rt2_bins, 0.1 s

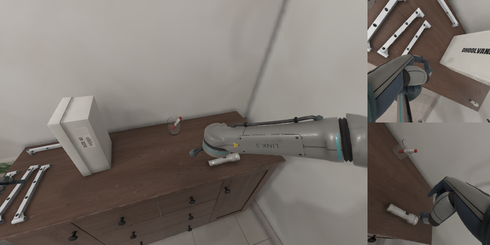R 564 -35 185, 29 -33 -90, 93 32 18, 28, tips 15 15 122, 15 80 123, 7 36 87, -9 32 78, -18 32 71. L 246 622 176, 44 -86 -24, -27 -38 88, 0, tips 33 -78 94, 29 -110 116, 5 -28 74, -8 -26 69, -19 -29 64. Camera 134 18 625, 76 16 -63, 21 -98 0

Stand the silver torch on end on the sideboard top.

0 131 126 117 115 129 131 176 128 128 128 128 128 128 128 128 128 128 128 128 128 128 128 128 128 128 128 128 128 254 128 128 128 128 128 128 128 128 128 128 128 128 128 128 128
